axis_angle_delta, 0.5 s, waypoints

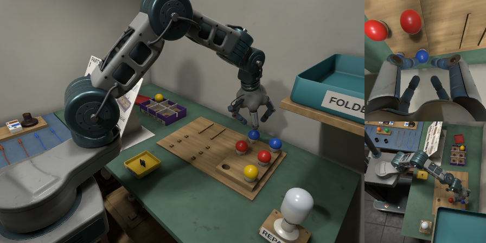R 741 -132 128, 38 -6 -92, 75 60 27, 48, tips 0 -34 157, 33 0 157, 0 34 157, -33 0 157. Base. Camera 40 -422 533, 63 59 -51, 70 -72 3

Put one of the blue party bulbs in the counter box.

position: 0.2 -1.2 -1.8; rotation: -0.17 -0.59 -0.79 0.3; gripper: 4.8; thumb: 0.0 0.0 0.0; index: -0.1 0.0 0.0; middle: 0.0 -0.1 0.0; ring: 0.0 0.0 0.0
base: 0.0 0.0 0.0
